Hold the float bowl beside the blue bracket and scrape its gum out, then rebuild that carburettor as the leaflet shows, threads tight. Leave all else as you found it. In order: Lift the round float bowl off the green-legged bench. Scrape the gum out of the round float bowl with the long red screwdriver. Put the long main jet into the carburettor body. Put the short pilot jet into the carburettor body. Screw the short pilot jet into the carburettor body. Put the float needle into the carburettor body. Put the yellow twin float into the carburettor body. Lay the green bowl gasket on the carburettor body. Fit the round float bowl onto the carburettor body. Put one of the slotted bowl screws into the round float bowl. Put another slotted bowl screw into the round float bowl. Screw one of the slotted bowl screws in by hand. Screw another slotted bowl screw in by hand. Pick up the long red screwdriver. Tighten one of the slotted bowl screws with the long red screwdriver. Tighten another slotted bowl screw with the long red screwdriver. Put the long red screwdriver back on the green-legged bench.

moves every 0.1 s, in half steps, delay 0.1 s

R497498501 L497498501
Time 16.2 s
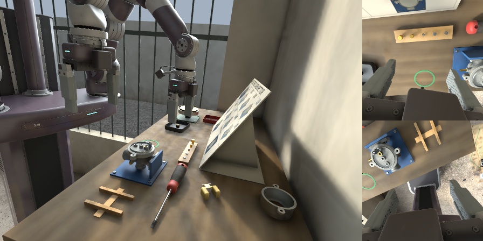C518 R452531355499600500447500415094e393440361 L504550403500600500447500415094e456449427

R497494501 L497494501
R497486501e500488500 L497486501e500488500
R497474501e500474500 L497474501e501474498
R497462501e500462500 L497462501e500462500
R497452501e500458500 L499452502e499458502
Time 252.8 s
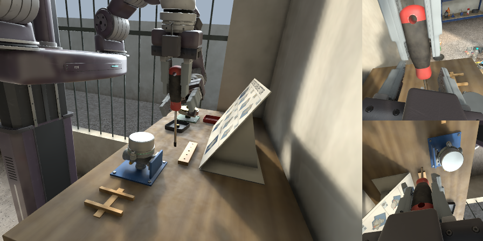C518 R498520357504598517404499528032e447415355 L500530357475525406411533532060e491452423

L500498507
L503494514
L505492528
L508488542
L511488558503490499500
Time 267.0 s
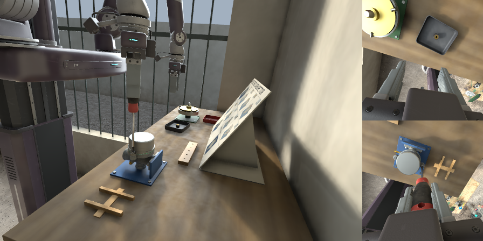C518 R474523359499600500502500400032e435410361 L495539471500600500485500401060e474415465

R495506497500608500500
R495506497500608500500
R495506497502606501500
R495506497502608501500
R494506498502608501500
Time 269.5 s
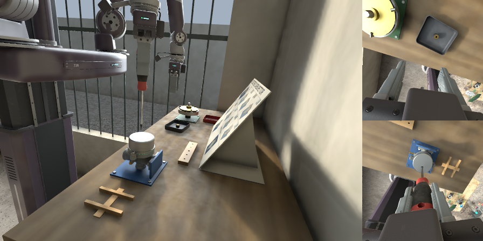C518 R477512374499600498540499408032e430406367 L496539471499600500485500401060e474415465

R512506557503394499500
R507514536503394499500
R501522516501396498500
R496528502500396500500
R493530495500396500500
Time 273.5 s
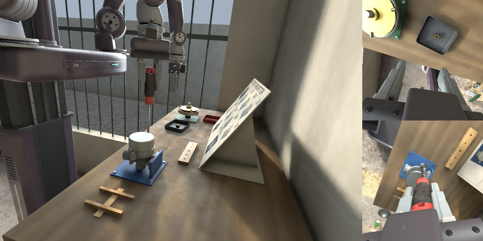C518 R479523381501600499593500536032e439411372 L495539471500600500485500401060e474415465

hold
R498508496500544500500
R498508496500588500500
R498508496500602500500
R498508496500604500500
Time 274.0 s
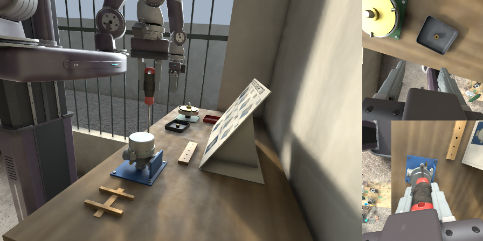C518 R480523381501600499599499486032e439411372 L495539471500600500485500401060e474416465

R498508496502604501500
R496508495502606501500
R495508497502606501500
R495508497501606503500
R495508497501606503500
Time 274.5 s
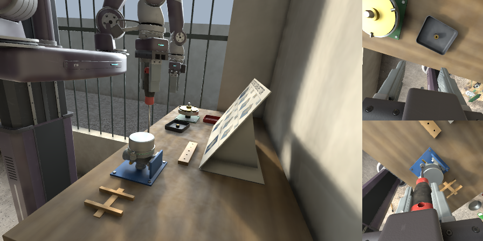C518 R480523381501600499553499415032e439411371 L495539471500600500485500401060e474415465

R495508497502606501500
R495508497502606501500
R495506497503598502500
R494506498503566502500
hold
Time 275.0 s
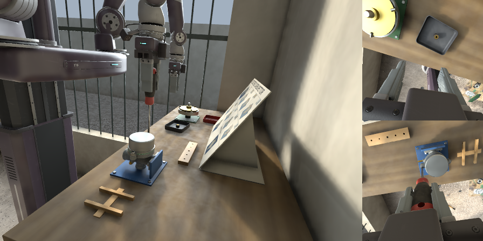C518 R480523380500600500465500406032e439411371 L496539471500600500485500401060e474415465

hold
hold
R494500498501498503500
R494492498501494503500
R496486499501494503500
R496480499
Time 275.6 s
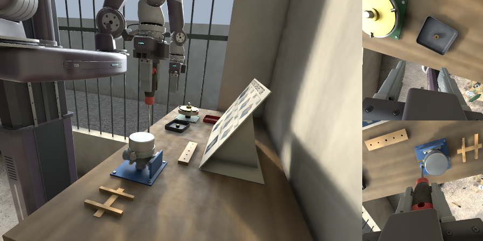C518 R480523380499600499466499406032e438411371 L496539471499600500485500401060e474415465

R496480499
R497480498
R499474494498492499500
R501466488496480499500
R507468473493464500500
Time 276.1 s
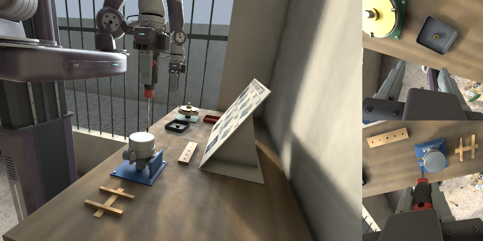C518 R480516379499600499471499404032e434408370 L496539471499600500485500401060e474415465

R512478455487452501500
R520488433483446503500
R525496418483444507500
R531502410482442512500
R534506409481440514500
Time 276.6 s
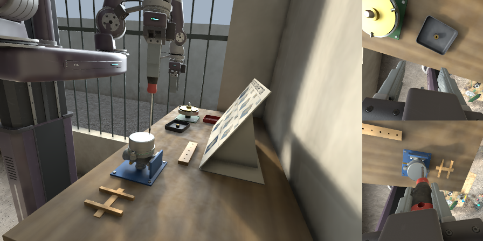C518 R485513363498599487518487402032e438408366 L496539471500600500485500401060e474415465

R533518414483438517500
R530534421484436520500
R528558435487432522500
R526578445487428525500
R522590457489432526500
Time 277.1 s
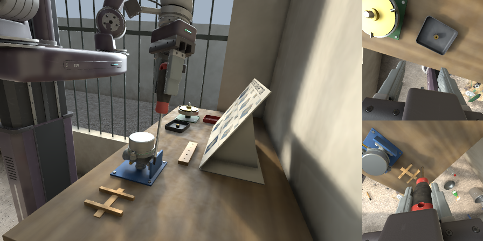C518 R494523343492595471573486433032e454419361 L496539471500600500485500401060e474415465

R517592468491438528500
R512580476494452520500
R505564486496470512500
R500542493498486506500
R498522499
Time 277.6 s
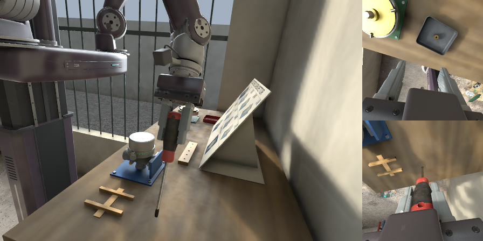C518 R498543335488591461595500470032e466435360 L496539471500600500485500401060e474415465

R497510501
hold
hold
hold
R498506506503500499500
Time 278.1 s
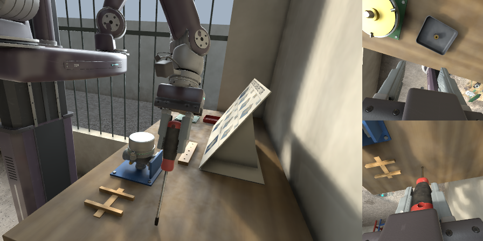C518 R498546335488591461596500471032e467436360 L496539471499600500485500401060e474415465

R501514513504500498500
R503520524508500496500
R506526533513500495500
R510534538518500495500
R510540541521500495500
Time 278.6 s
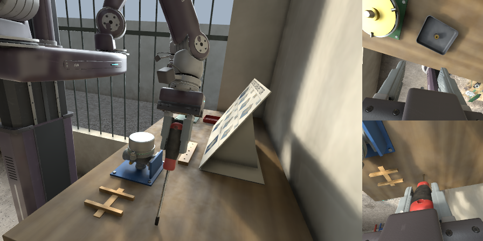C518 R501550343490593466596500471032e469439363 L495539471499600500485500401060e474415465

R510546541522500493500
R509550540522500493500
R507554539525500493500
R506556533525500493500
R503560527525500493500
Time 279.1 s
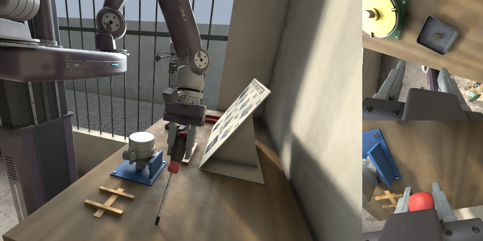C518 R504561354494598479596500471036e473446365 L496539471500600500485500401060e474415465

R503560524522500493500
R505552525520500492500
R503552524519500494500
R503546517516500494500
R501542513513500495500
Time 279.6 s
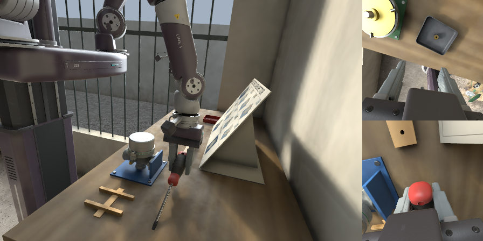C518 R506576360498600494596500471036e476456364 L496539471500600500485500401060e474415465

R498530506511500495500
R499518502507502497500
R497508501
R497502501503500499500
hold
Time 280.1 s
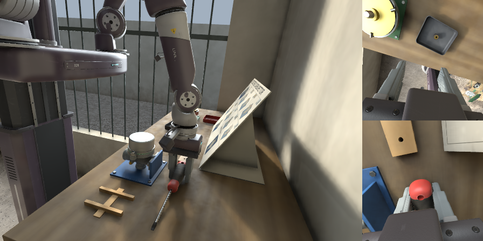C518 R506580361500600500596500471035e477460362 L496539471500600500485500401060e474415465

hold
R498500499500500500515
hold
hold
R496500499
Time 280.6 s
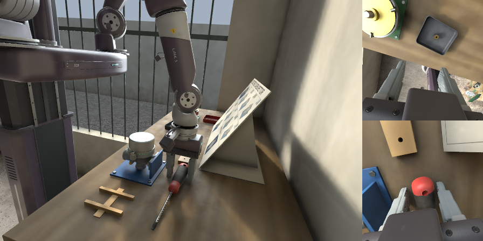C518 R506580361500600500596500471050e477460362 L496539471499600500485500401060e474415465

hold
hold
R496498499
R496492499
R498480499
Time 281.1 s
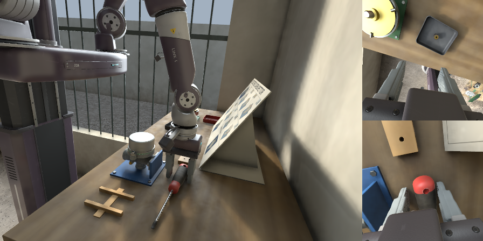C518 R506580361500600500596500471050e477460362 L496539471499600500485500401060e474415465

R500460500
R497442501
R492420502
R486406503
R474410506
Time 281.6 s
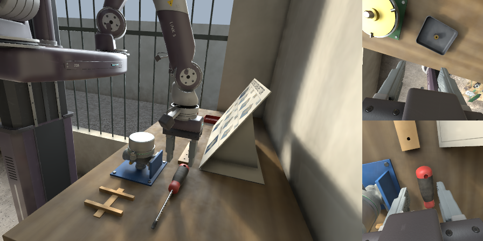C518 R505562362501600500596499471050e472444362 L496539471499600500485500401060e474415465

R463420508
R462448510
R467474509
R481492504
hold
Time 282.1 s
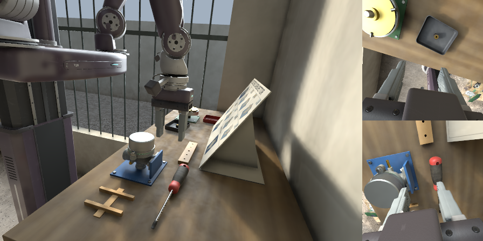C518 R497550364501600500596499471050e465432364 L495539471499600500485500401060e474415465

R496498499
hold
hold
hold
R498500499
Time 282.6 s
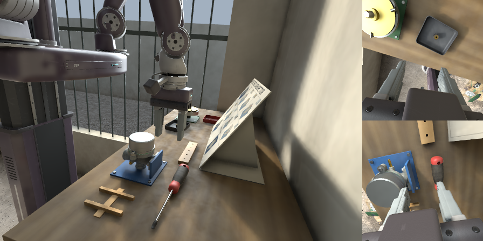C518 R496550364500600500596500471050e464432364 L496539471500600500485500401060e474415465

hold
hold
hold
hold
hold
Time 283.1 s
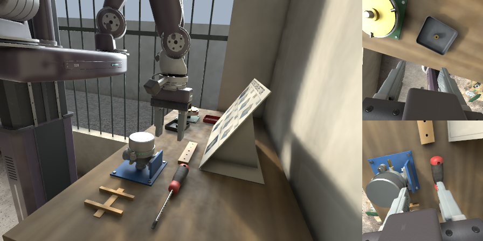C518 R497551364500600500596500471050e465432364 L496539471499600500485500401060e474415465

hold
hold
hold
hold
hold
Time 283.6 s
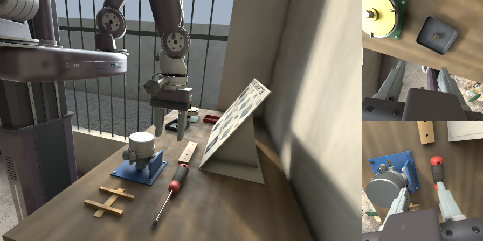C518 R497551364500600500596500471050e465432364 L496539471499600500485500401060e474415465

done
